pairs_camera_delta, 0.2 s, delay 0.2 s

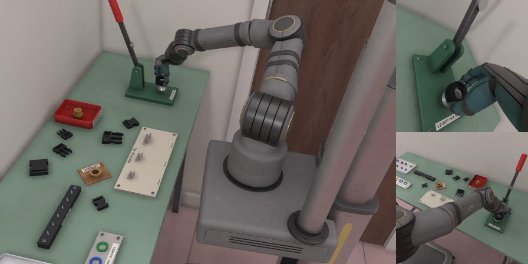R -120 -175 1439, -12 78 61, -46 -59 66, 36, tips 13 15 104, 18 64 105, 3 64 105. Base. Camera 827, 12 -78 -61

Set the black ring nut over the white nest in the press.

position x=+0 y=+5 z=-1 grip=-15 thumb thumb_x=+2 thumb_y=+18 thumb_z=-4 index index_x=-1 index_y=-13 index_z=-2 middle middle_x=+0 middle_y=-5 middle_z=-1 | base forward=+0 left=+0 turn_left=+0.0
